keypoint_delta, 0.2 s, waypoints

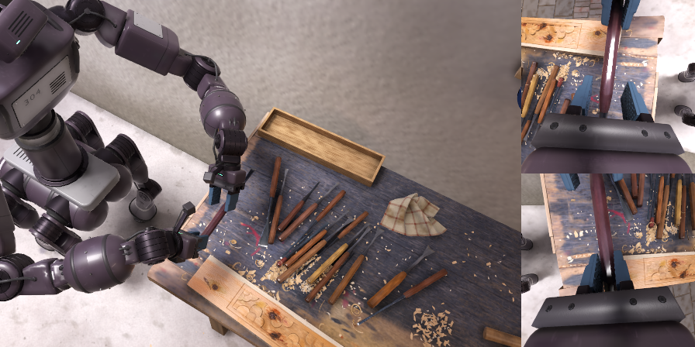R -142 1170 496, 53 74 42, 82 -32 -48, 20. L -83 1158 603, -15 72 -68, -81 31 50, 46. Camera 1321, 2 86 52, 100 -2 0

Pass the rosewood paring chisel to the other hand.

R499500500517493490484507509 L499513490539485476464513523
